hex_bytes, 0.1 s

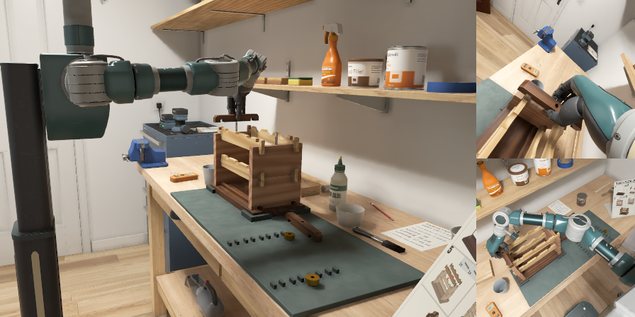R -10 151 1492, 0 100 -1, -50 1 87, 18, tips 15 28 125, 20 61 126, 4 60 125, -12 59 122, -28 57 110. Base. Camera 448, 0 21 98, 100 -1 0

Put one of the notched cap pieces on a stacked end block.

80380481E800800800F83800800800800800800800800800800800800800800800800800800
